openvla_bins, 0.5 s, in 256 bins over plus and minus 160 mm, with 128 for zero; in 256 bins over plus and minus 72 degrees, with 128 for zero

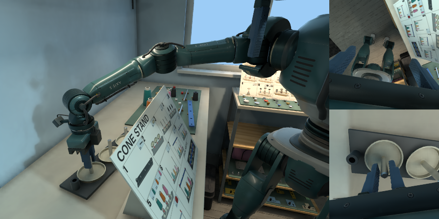R -238 166 602, -1 89 45, 6 -45 89, 21. L 186 -79 273, -3 91 42, -58 -36 73, 110. Base. Camera 1295, 3 -91 -42

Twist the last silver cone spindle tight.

128 128 128 131 38 84 48 128 128 128 128 128 128 255 128 128 128
